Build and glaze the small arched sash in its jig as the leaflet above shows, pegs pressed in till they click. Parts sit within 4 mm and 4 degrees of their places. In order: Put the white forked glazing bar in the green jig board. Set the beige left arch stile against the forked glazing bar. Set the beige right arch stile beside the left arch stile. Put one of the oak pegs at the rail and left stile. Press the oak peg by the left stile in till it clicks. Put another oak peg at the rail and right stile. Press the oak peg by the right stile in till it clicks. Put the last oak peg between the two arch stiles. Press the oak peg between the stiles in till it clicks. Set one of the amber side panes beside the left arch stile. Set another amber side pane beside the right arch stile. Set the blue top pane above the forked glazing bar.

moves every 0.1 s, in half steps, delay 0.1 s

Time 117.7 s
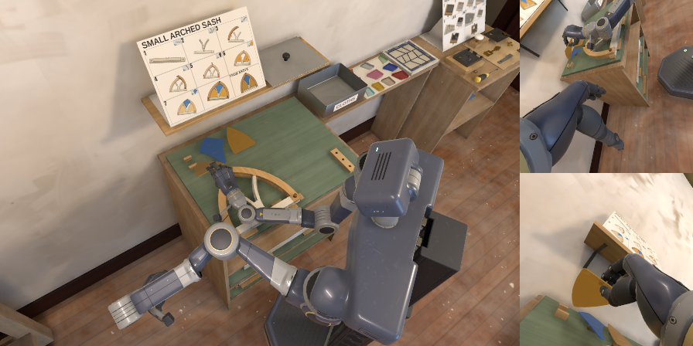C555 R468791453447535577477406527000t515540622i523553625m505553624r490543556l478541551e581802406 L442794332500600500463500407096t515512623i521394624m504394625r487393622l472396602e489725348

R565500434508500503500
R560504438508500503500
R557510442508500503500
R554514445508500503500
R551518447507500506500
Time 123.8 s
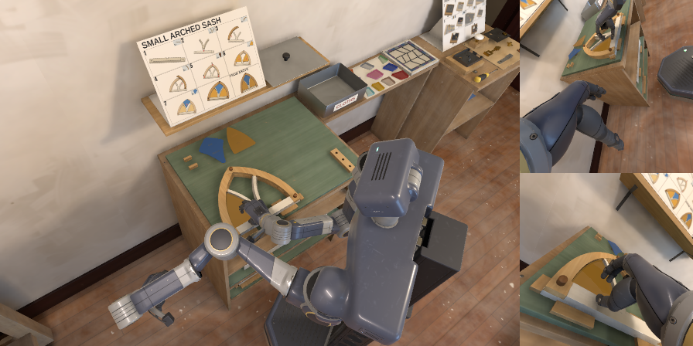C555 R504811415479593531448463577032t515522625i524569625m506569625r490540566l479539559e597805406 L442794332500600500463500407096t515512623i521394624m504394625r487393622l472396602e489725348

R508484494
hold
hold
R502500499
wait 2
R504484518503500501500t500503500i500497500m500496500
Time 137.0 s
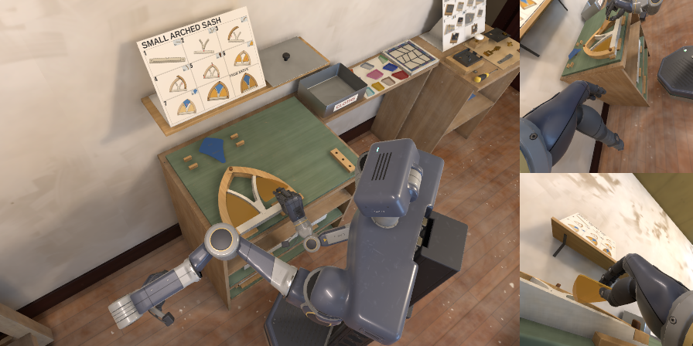C555 R533807438445527579488404524001t514536624i523551625m506553625r490543556l478542551e637796403 L442794332500600500463500407096t515512623i521394624m504394625r487393622l472396602e489725348

R500500500474500476500t500496500i500504500m500504500
R499500503471500480500t501487500i500515500m500514500r500500503l501498504
R500502504470500481500t501485500i500515500m500513500r500499504l500499503
R498504505469500479500t501486500i501512500r500498507l501498506
R498504505471500478500t501491500r500499504l501500503
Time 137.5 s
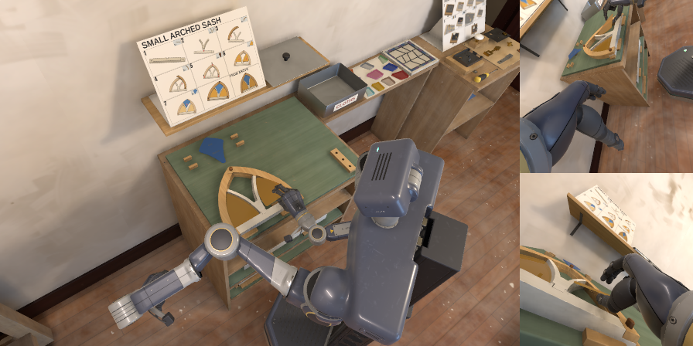C555 R533809438454558568468418548030t515521624i523566625m506567625r490542559l478540554e643792400 L442794332500600500463500407096t515512623i521394624m504394625r487393622l472396602e489725348

R498502505471500480500r500501503l500500503
R498502505470500481500t501499500m500501500r500500502l500500502
R498502505470500481500t501500500r500500502
R498502505471500480500t500501500
R498502505471500480500t500501500r500499501l501500501
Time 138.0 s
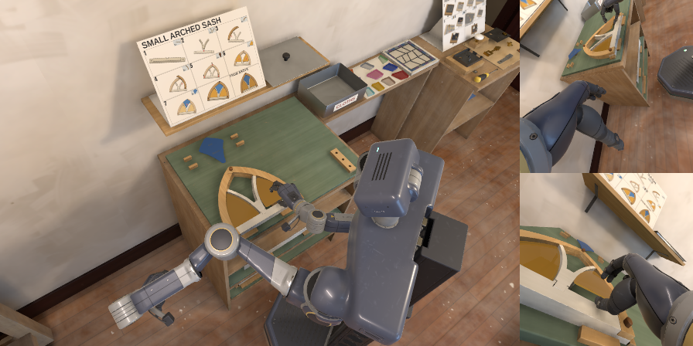C555 R532810439468582547454443568037t516517624i523569625m506569625r490541564l478540558e641793394 L442794332500600500463500407096t515512623i521394624m504394625r487393622l472396602e489725348

R499504503472498482500t500502500r500499501
R502502499481498487500t500503501
R505502496488500492500r500500501
R508500492494500496500t499502501
R509500491
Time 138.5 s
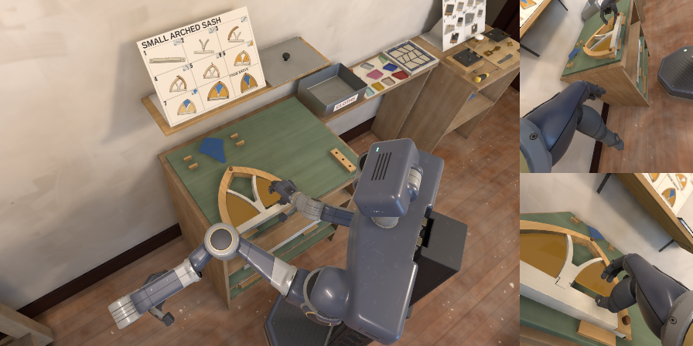C555 R532812439479593531448463577033t516521624i523569625m506570625r490540566l479540559e633797394 L442794332500600500463500407096t515512623i521394624m504394625r487393622l472396602e489725348

R510498489t499501500
R510494489
R512484488t500501499
R512478488t500503499
R508486492t500502500
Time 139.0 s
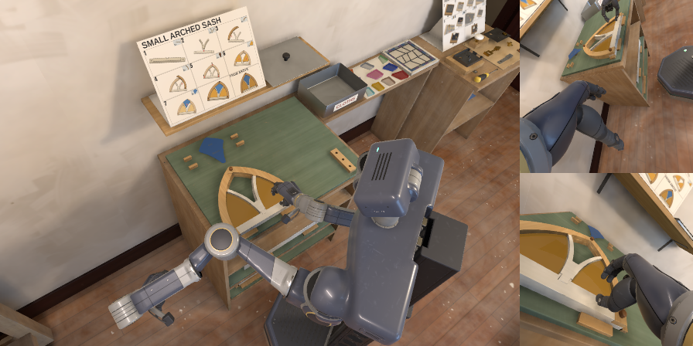C555 R535809436479593531448463577032t515522624i523569625m506570625r490540566l479540559e635796394 L442794332500600500463500407096t515512623i521394624m504394625r487393622l472396602e489725348

hold
hold
hold
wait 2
R493484514501496502500t500502500i500501500
R481472530502490505500t500507499i500498500m500497500r500500499
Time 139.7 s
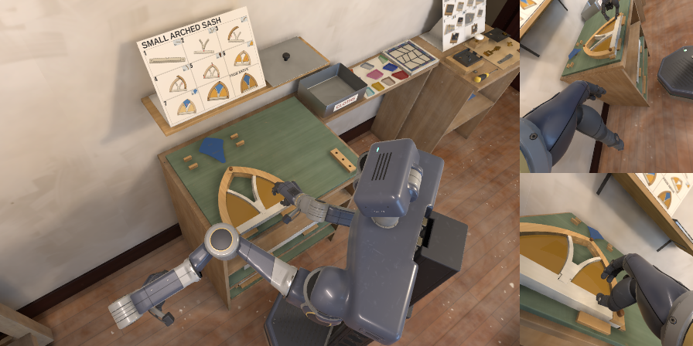C555 R535808435479593531447463576030t515524624i523569625m506570625r490540566l479540559e635796394 L442794332500600500463500407096t515512623i521394624m504394625r487393622l472396602e489725348

R464482553506482508500t500503500r500499500
R450496570508476512500t500505499r500500499
R445500579509474516500t501512497i499494499m500494498r500500498l500500498
R444500582509472516500t500502500i500499500m500499500r500500501l500499500
R445500583509472516500t500506498i500497499m500496499r500500499l500500499
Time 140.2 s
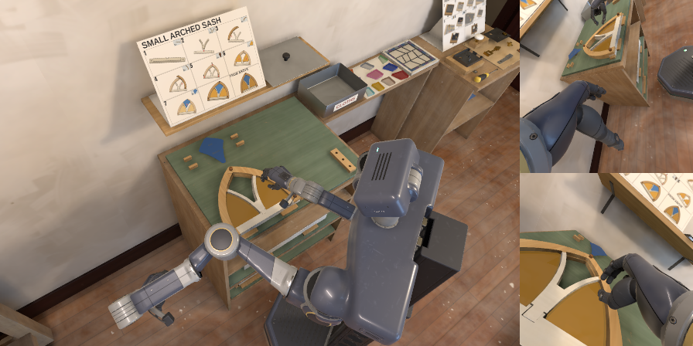C555 R522805452464588530437453562015t516535623i523564625m506564624r490540565l479540558e627800394 L442794332500600500463500407096t515512623i521394624m504394625r487393622l472396602e489725348

R445500583511472515500t499493502i501501501m500502501r500500501l500500501
R445502583511474515500r500500501l500500501
R445502583509474516500
R445502583509474516500
R443500582509472516500
